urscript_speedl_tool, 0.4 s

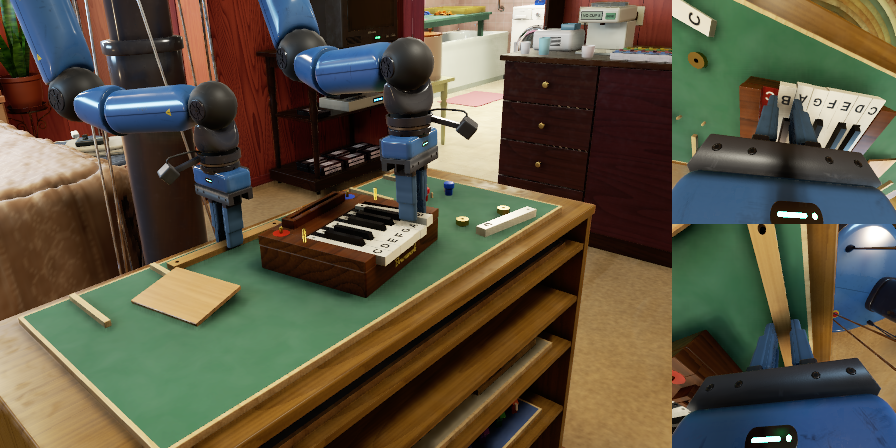R -200 393 916, 0 100 0, -72 0 70, 21. L 106 338 867, 3 100 -3, -57 -1 -82, 20. Base. Camera 423, -2 38 92, 100 5 0

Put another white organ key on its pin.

speedl(in_tool([0.000, 0.000, 0.000, 0.00, 0.00, 0.00]), a=5) # right
rq_move(255) # right
speedl(in_tool([0.000, 0.000, 0.010, 0.00, 0.00, 0.00]), a=5) # left
rq_move(255) # left
set_base([0.000, 0.000, 0.000])
